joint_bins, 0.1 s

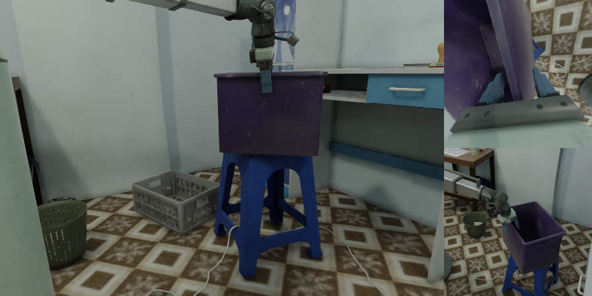R joints 93 84 127 127 10 -69 -138, 47 -808 709, 15 -27 -95, -66 69 -30, 61. Camera -677 -149 758, 81 -53 -26, -55 -83 -2

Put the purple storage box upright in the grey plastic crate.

128 127 128 128 128 129 128 165
